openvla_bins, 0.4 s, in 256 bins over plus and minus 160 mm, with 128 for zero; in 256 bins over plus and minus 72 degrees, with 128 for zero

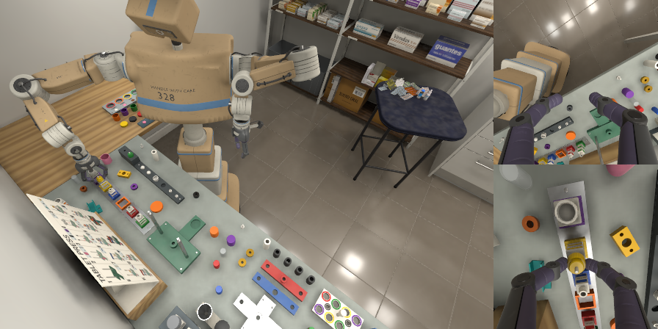R -694 65 1165, -4 60 80, 78 -48 40, 20, tips 0 -18 145, 0 19 146. L -25 -57 1018, -4 61 80, 38 75 -55, 37, tips 0 27 146, 0 -27 147. Base. Camera 1081, 4 -60 -80

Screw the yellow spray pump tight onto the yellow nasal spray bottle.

129 128 129 125 181 199 11 128 128 128 128 128 128 128 128 128 128 128 128 76 128 128 128 128 128 128 128 128 128
